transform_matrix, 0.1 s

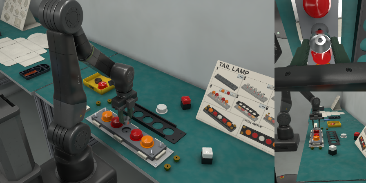R 342 -5 102, 1 0 -100, 100 -1 0, 40. Base. Camera -335 -735 902, 60 58 -55, 69 -73 -2
matrix: 0.014 1.000 0.005 0.342 1.000 -0.014 0.004 -0.005 0.004 0.005 -1.000 0.102; gripper: 0.040
base: 0.000 0.000 0.000

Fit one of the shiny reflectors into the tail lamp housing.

matrix: 0.013 1.000 0.003 0.341 1.000 -0.013 0.004 -0.005 0.004 0.003 -1.000 0.079; gripper: 0.036
